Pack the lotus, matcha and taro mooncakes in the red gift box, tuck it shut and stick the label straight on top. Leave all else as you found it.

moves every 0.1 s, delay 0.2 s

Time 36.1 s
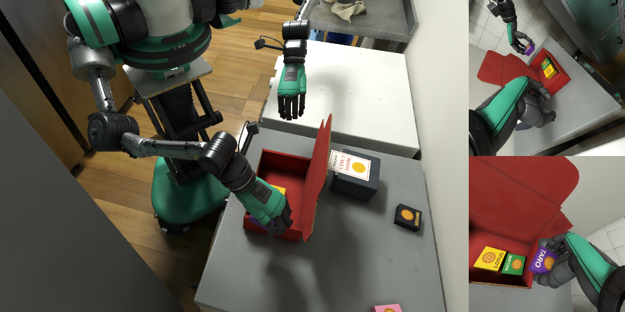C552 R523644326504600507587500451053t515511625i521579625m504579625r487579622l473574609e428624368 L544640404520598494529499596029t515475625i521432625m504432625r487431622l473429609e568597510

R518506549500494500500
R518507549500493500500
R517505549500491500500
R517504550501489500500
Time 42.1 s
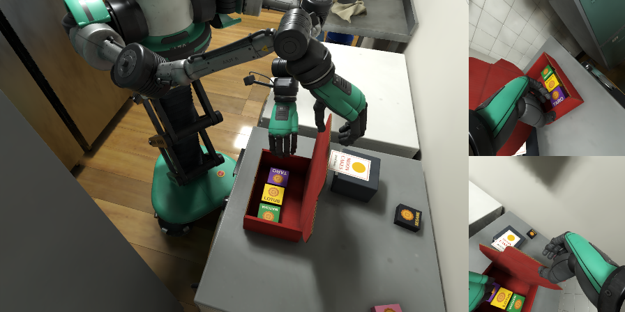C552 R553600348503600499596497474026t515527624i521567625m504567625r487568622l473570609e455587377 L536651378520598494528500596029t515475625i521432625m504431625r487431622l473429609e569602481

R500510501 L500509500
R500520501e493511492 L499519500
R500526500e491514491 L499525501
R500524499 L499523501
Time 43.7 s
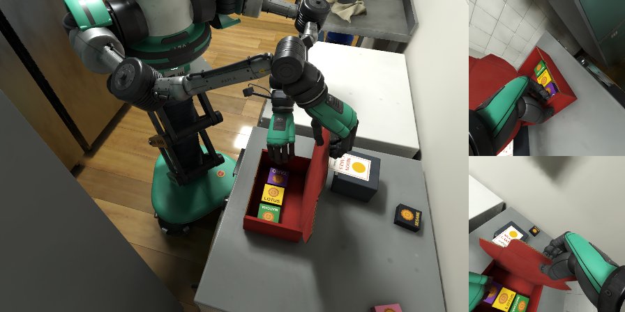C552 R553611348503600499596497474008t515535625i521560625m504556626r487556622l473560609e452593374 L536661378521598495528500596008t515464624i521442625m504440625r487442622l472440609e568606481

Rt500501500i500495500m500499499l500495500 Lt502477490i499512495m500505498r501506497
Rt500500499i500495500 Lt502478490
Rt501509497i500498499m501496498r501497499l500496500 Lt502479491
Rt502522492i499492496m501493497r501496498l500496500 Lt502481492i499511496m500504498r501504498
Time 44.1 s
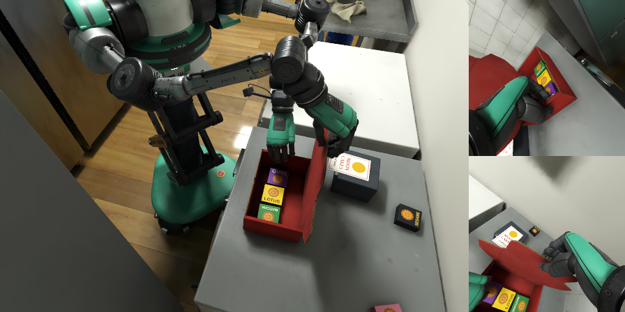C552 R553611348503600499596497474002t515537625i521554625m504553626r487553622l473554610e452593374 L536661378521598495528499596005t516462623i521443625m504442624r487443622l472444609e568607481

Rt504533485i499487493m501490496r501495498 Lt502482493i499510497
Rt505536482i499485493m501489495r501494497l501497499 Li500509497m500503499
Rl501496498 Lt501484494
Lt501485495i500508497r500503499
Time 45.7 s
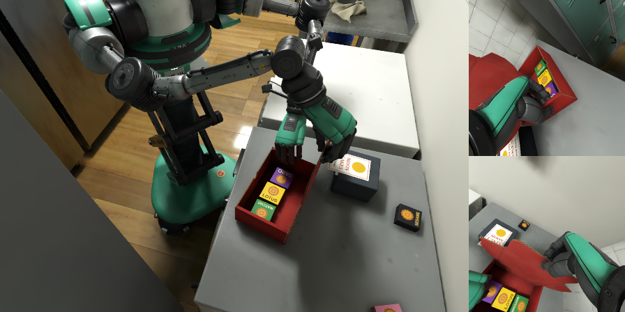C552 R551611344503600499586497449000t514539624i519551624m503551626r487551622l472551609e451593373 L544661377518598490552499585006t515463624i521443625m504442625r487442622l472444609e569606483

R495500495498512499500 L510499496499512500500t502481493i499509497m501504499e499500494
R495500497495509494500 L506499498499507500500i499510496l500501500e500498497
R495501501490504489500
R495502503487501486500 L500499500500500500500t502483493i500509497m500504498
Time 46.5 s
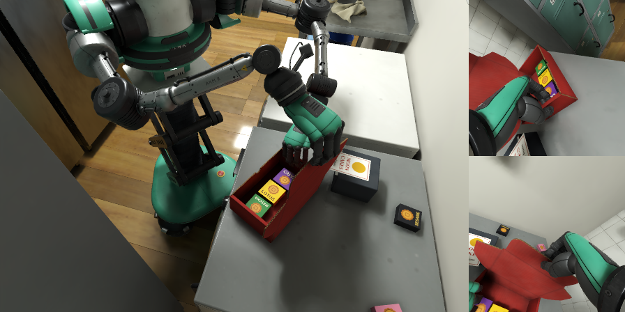C552 R549611342523595480572469437000t514539624i518552624m503551626r487551622l472552610e438604365 L548661375516598486567500574005t515463624i521443625m504442625r487442622l472445609e569606481

R493506506487501485500
R493507506487501485500 Lt502486496i500506498
R493508506487501485500r501495498l504493497 Lt503488496i500505498m500502499r501503499
R492511506487501485500 Lt502489496i500504498
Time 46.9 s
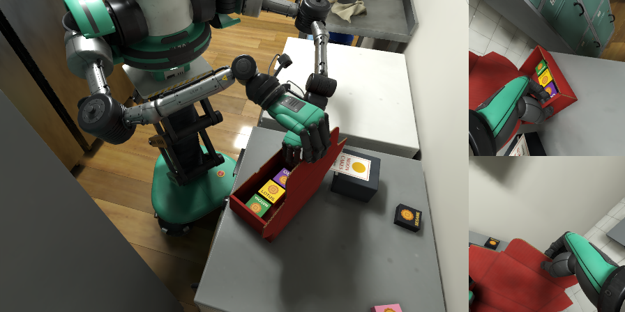C552 R547611344542583463563444446000t514540624i518552624m503551626r487552622l472554610e428613363 L548661375516598486567500574006t515463624i521443625m504442625r487442622l472445609e568606481

R490515507487502485500 Lt502490496
R489520508489502487500t505534483i501485493r501494497l503493497e482527506 Lt502491497i500503499m500502499
R489523508491501489500t504526488i501487494m501492496r501495498l502496498 Lt502489497i500505499
R491524506494501492500t501509497i501496499m501497499r500498499l500499500 Lt503486495i500507498m500503499
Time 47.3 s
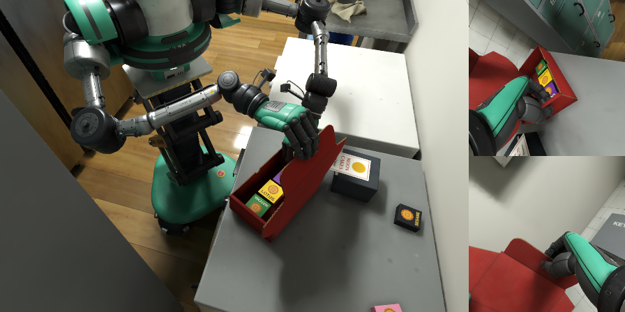C552 R543614347558564450549423459000t514540624i518553625m503552626r487552622l472554610e420623365 L548661375516598486567500574006t515463624i521443625m504442625r488442622l472445609e568606481

R493523505497501495500t500499500i501500500m501500500r500501500l500503501 Lt502489496i500505498r500503499
R495521503t500498500i500501500m500501500r500502500l499504501 Lt500496499i500502499m500501500r500501500
R496519502t500498500i500502500r500502500l500505501 Lt500501500i500499500m500499500r500499500l500499500
R497518501t500498499i500502499m500501499r500503500l500504500 Lt500502500i500498500m500498500r500499500l500498500
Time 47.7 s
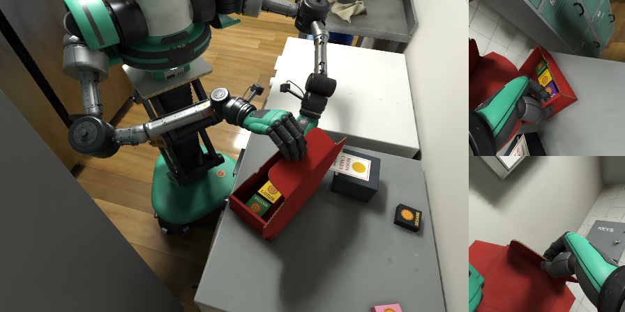C552 R539620350564553445541415465001t514538625i518554625m504554627r487553622l473554610e415630367 L548661375516598486567500574006t515463624i521443625m504442625r487442622l472445609e569606481

R498518500501501502500t500496500i500505500m500505499r500505500l501506500 Lt500502500i500498500m500498500r500498500l500497500
R499513498t501493500i501509500m500509499r501510499l500509499 Lt500502500i500497500m500497500r500497500l500497500
Rt501493500i502509500m501506498r501508499l500506499 Lt500505500i500494500m500494500r500493500l500493500
Rt501497500i503507500m502503498r501504500l500504499 Lt500508500i500492500m500493500r500492500l500490500
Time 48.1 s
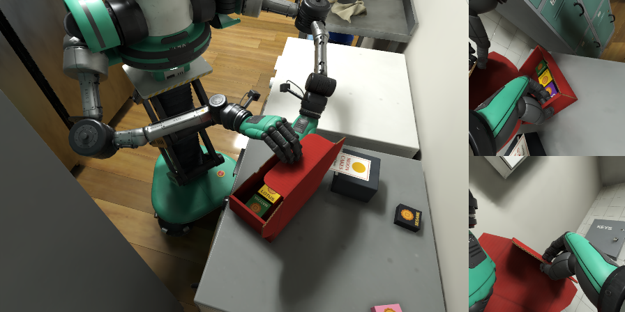C552 R538626352563554444541416465012t514534624i518560625m503562627r487558622l473561610e414632368 L548661375516598486567500574011t515466624i521441625m504440625r487440622l472442609e569606481

Rm501499498 Lt500507500l500491500
Rt500501500i502501500m501497499 Lm500497500l500493500
Rt500501500i502499500m500496499r500499500
Ri500497500m500495499
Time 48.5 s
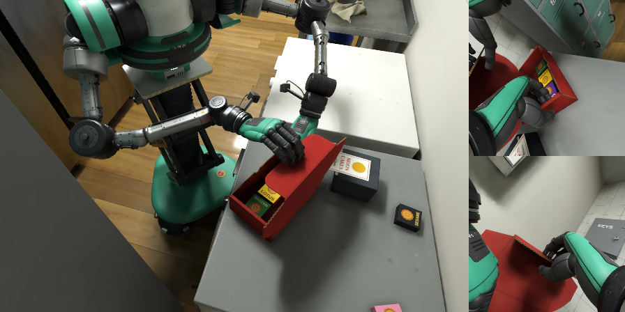C552 R538626351563554445541416464024t515529624i521569625m504568625r488565622l473566609e414632368 L548661375516598486567500574025t515473624i521433625m504433625r487432622l472433609e569606481

Ri499496500m500495499r500498500
Rm500494499
Rm500494499 L500501499
Ri499498500
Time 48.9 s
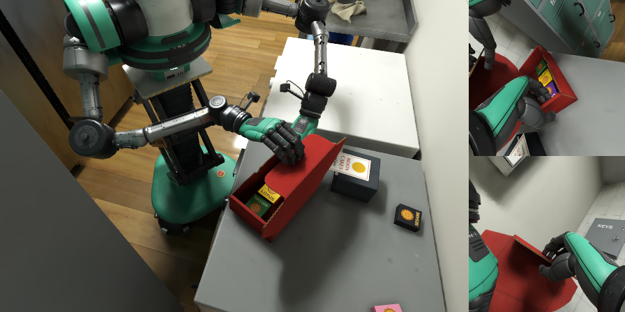C552 R538626351563554444541416465022t515530624i522567625m504567625r488564622l473566609e414632368 L548661375516598486567500574027t515474624i522432625m504432625r487431622l472429609e569606481

Rm500494500r500501500
L501500500
hold
R501504498
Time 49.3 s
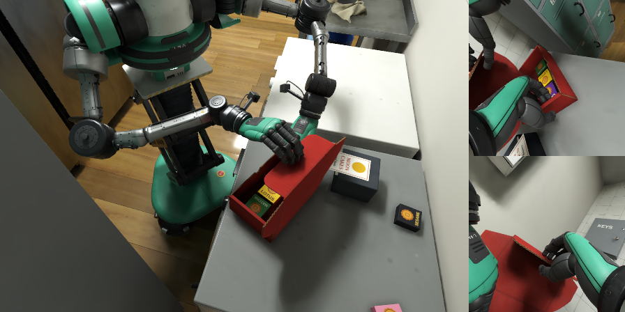C552 R538626351563554444541416465019t515530624i521565625m504564625r488563622l473566609e414632368 L548661375516598486567500574027t515474624i522432625m504432625r487431622l472429609e569606481

Ri501499500
R498492500503500503500m500495498e501491495 L500493500
R493472505508501508500e503479488 L500480500
R488458508511500511500e505470485 L502468502500496503500t500497500i499501500m500501500r500501499l500501500
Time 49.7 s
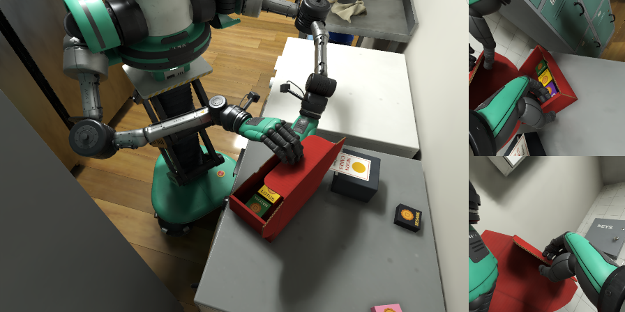C552 R538626352563554445541416464019t515530624i521564625m504564626r488564622l473566609e414631368 L548661375516598486567500574027t515474624i522432625m504432625r487431622l472429609e569605481

R485458509513499513500m500498499e505469486 L506465507500489507500t501493499i499503500m500502500
R484466501514498512500t500496500i500504500m500506501r500504500l500504500e500472489 L511469513499482511500t500500501i500501500m500501500
R485477488516497509500m500508501e493478491 L514478516499477514500t500502500
R486486475517496505500e485483492 L517485517499475516500i500499500
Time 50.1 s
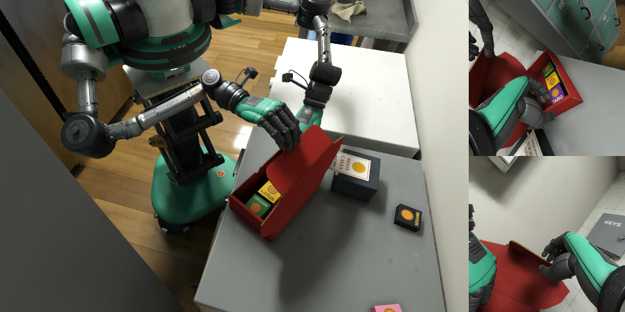C552 R533612354554571455553430452016t515530624i521563625m504559624r488564622l473566609e415619362 L549649377511599487559504581022t515470624i521434625m504433625r487432621l472430609e570601486

R486492467518496504500 L517488515499474517500i500499500
R485495463519495503500 L518486511499473517500t500501500
R485497462519495502500 L518484508499473516500
R486501460518495502500 L520482503499474516500
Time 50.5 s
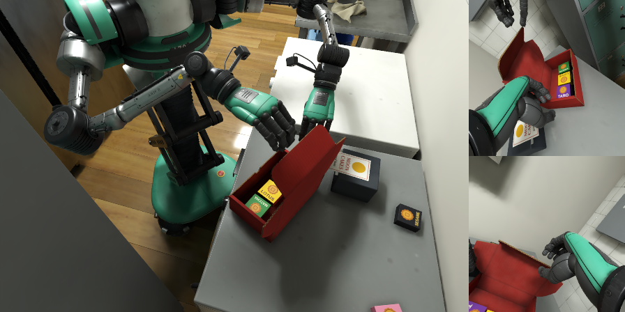C552 R527607345549584477561448441026t515526624i521567625m504567625r488568622l473570609e409613360 L555642383493599486524515596025t515473624i521433625m504433625r487432621l472430609e570600498

R486505458518495502500 L521480498499474517500
R488511457518496502500 L522479492499474517500
R491517457518496502500 L523477487499473516500
R496521461518496502500 L523477483499473516500
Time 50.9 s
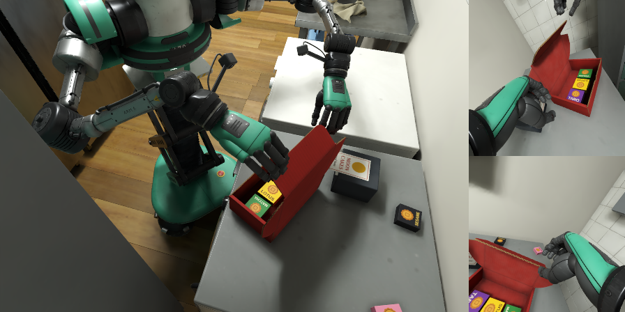C552 R521608329547588503567467434026t515526624i521567625m504567625r488568622l473570609e406611359 L563634384476595479483518597026t515473624i521433625m504433625r487432621l472430609e570598502

R499523465518495503500 L523477481499473517500e502494486
R501524468518495503500 L522481480499474516500e502493484
R503523471516496502500 L520488481499475515500e501495484
R503521477514497502500 L515494483499479513500
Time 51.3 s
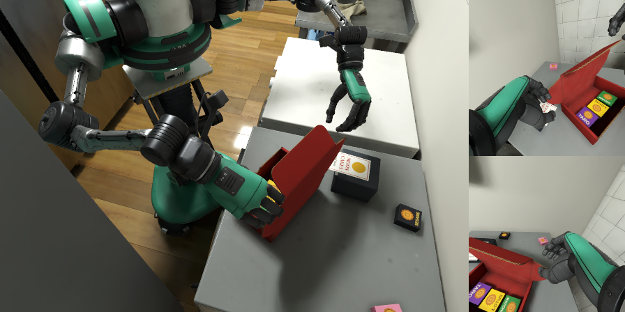C552 R519617314542586529573487433026t515526624i521567625m504567625r488568622l473570609e416609359 L572625376465587466444510583026t515474624i521433625m504433625r487432621l472430609e570596497

R501512487 L508496490499488508500
hold
R499500499500501500500
R499499500
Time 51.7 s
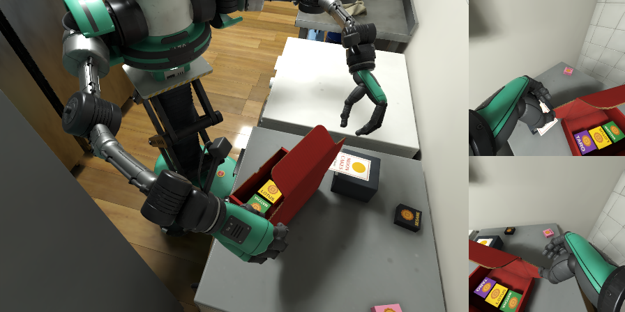C552 R520623307539581544576499435026t515526624i521567625m504567625r488568622l473570609e425604361 L577622370461581456426501567026t515474624i521433625m504433625r487432621l472430609e570596493

hold
hold
hold
R499500500
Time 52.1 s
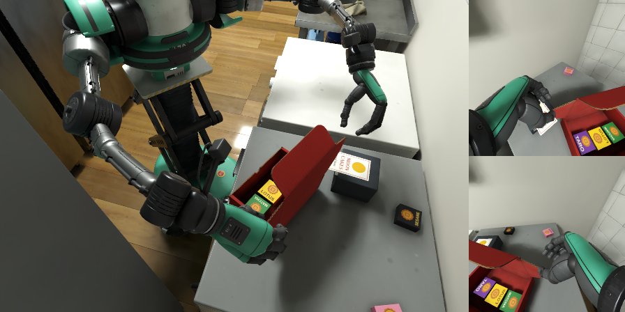C552 R520623307540581544575499434026t515526624i521567625m504567625r488568622l473570609e425604361 L577622370461581456426501567026t515474624i521433625m504433625r487432621l472430609e570596493

R499500500
hold
hold
R498505505499502500500 L496507496
R496511510499504499500 L492514492499501499500
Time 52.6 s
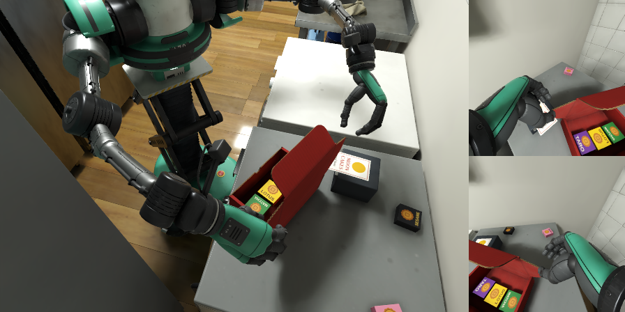C552 R519623307540581544575499434026t515526624i521567625m504567625r488568622l473570609e425604361 L577622370461581456426501567026t515474624i521433625m504433625r487432621l472430609e570596493

R499517511 L489518490499502499500
R505517510 L489516490
R509517510 L490517490500502500500
R509517509 L491516491
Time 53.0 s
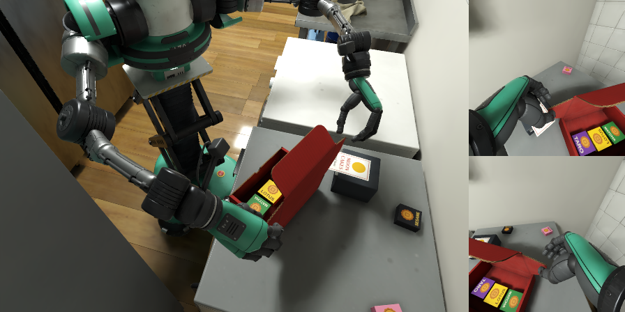C552 R519628310542581542573498431026t515526624i521567625m504567625r488568622l473570609e420611361 L574627367461581456427502568026t515474624i521433625m504433625r487432621l472430609e570598490

R506511506 L494511495
L497504498
hold
Rt500504500i500497500m500498500r500497500l500498500 L500498501499500500500t500498500i500502500m500503500r500502500l500503500
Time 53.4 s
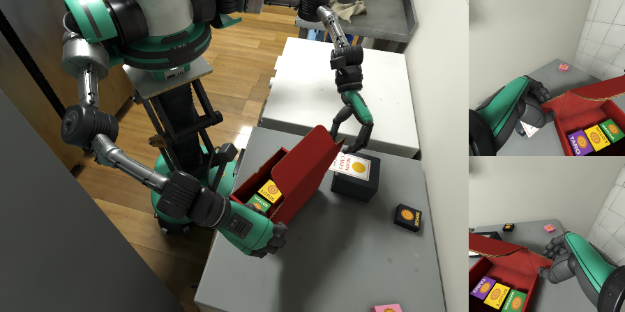C552 R522634313542581542573498431026t515526624i521567625m504567625r488568622l473570609e420614361 L571633364461581457428502569026t515474624i521433625m504433625r487432621l472430609e570600488

Rt500506500i500495500m500495500r500494500l500496500 L500499501t500496500i500505500m500505500r500504500l500505500
Rt500506500i500495500l500495500 Lm500505500l500505500
Rt500505500i500495500m500495500r500494500l500496500 Lt500496500i500505500m500505500r500504500l500505500
Rt500505500i500495500m500495500r500494500l500496500 Lt500497500i500505500m500505500r500504500l500505500
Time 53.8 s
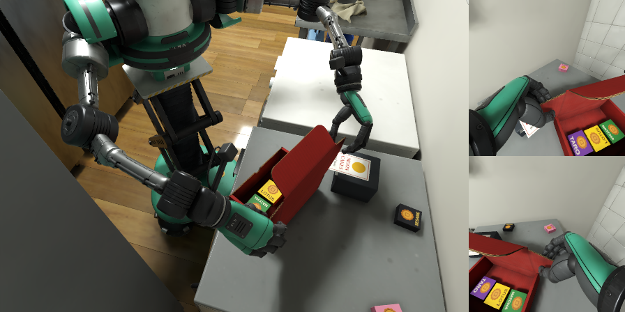C552 R522634313542581542573498431018t515531625i521564625m504564625r488564622l473567609e420614361 L571633364461581456428503569020t515471624i521436625m504437625r487435621l472434609e570600488

Rt500505500i500495500m500495500r500494500l500496500 Lt500497500i500505500m500505500r500504500l500505500
Rt500505500i500494500m500495500r500494500l500496500 Lt500497500i500505500m500505500r500504500l500506500
Rt500505500i500494500m500495500r500494500l500496500 Lt500496500i500505500m500505500r500504500l501506500
Rt500505500i500494500m500495500l500496500 Li500505500m500505500r500504500l501506500
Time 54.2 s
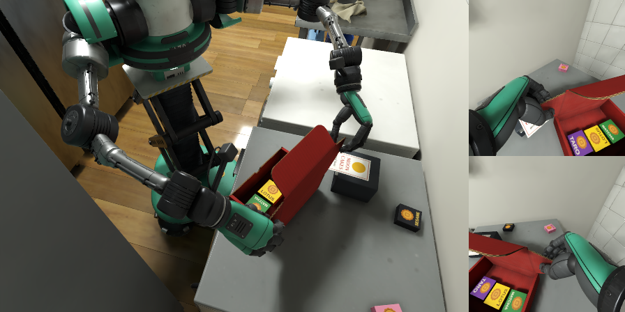C552 R522634313542581542573498431008t515536625i521558626m504558625r488557622l473562609e420614361 L571633364461581456428503569011t515468624i521441625m504442625r487439621l472439609e570600488

Rt500500499m500495500r500499499l500496500 Lt500496501i500505500m500505500r500504500
Rt502516493i499492496m500497498r500497498l500492500 Lt500496501i500504500m500500499r500504500
Rt504532484i498485492m500494496r501495498 Lt500499500m500501500r500505500l500501500
Rt506542476i498480489m501492494r501495498 Lt501485493i499509496m500505497r500508500l500504500
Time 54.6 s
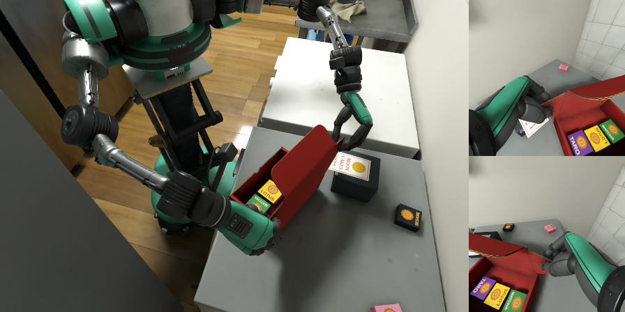C552 R522633313542581542573498431000t515537625i522552626m504553626r488553622l472556609e420614361 L571633364461581456428503569001t515464625i521447626m504448626r487445621l473447609e570600488

Rt506539477m501491495 Lt503471485i498517491m501510495r500506500
Rt505538478i498478489r501494497 Lt505461478i498522488m501512494r501505498
L500499500r502507497
hold
